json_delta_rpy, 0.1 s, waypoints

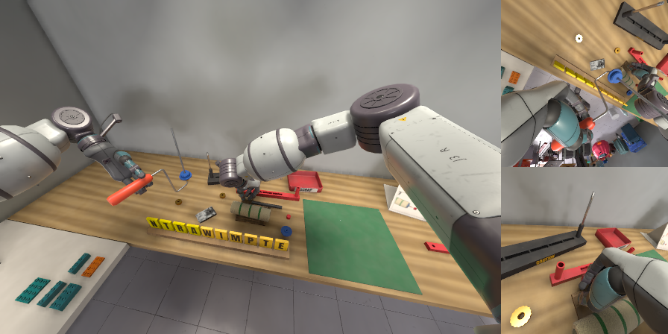R 748 -58 843, 8 16 -98, 45 -89 -10, 6, tips 21 45 153, 30 71 155, 6 72 154. L 611 263 1112, -63 -78 -7, -5 -5 100, 21, tips 22 -36 153, 30 -77 154, 6 -77 154. Base. Camera 204 -11 1450, 78 -10 -62, -13 -99 0

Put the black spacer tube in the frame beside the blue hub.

{"right": {"position": {"x": -0.4, "y": 1.5, "z": 4.9}, "rotation": {"roll": -1.9, "pitch": 0.9, "yaw": 8.5}, "grip": 0.22, "thumb": {"thumb_x": 0.0, "thumb_y": -10.0, "thumb_z": 0.5}, "index": {"index_x": 0.0, "index_y": 9.5, "index_z": 0.3}, "middle": {"middle_x": 0.0, "middle_y": 9.0, "middle_z": 0.7}}, "left": {"position": {"x": 0.2, "y": 0.2, "z": 1.0}, "rotation": {"roll": 0.2, "pitch": 0.1, "yaw": -0.1}, "grip": 0.05, "thumb": {"thumb_x": 2.1, "thumb_y": -30.9, "thumb_z": -11.0}, "index": {"index_x": -0.9, "index_y": 21.4, "index_z": -8.7}, "middle": {"middle_x": 0.2, "middle_y": 10.9, "middle_z": -4.2}}, "base": {"forward": -0.4, "left": -0.5, "turn_left": 0.0}}
